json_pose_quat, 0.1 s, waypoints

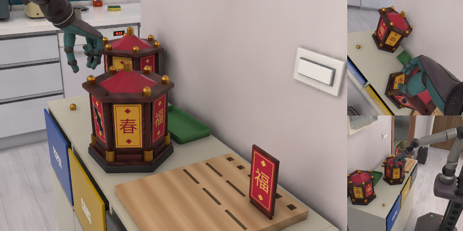R 475 125 1135, -1 -1 -100, 95 31 -1, 33, tips 15 22 124, 23 70 125, 6 70 125, -10 40 66, -22 39 60. Base. Camera 155 -830 1450, 48 77 -42, 85 -52 2
{"arm": {"position": [0.475, 0.125, 1.135], "rotation": [0.000, -0.587, -0.810, 0.004], "gripper": 0.033, "thumb": [0.015, 0.022, 0.124], "index": [0.023, 0.070, 0.125], "middle": [0.006, 0.070, 0.125], "ring": [-0.010, 0.040, 0.066], "little": [-0.022, 0.039, 0.060]}, "base": [0.000, 0.000, 0.000]}

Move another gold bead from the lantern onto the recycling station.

{"arm": {"position": [0.473, 0.071, 1.151], "rotation": [-0.002, -0.569, -0.822, -0.002], "thumb": [0.015, 0.023, 0.124], "index": [0.024, 0.071, 0.125], "ring": [-0.010, 0.041, 0.065], "little": [-0.021, 0.039, 0.059]}}
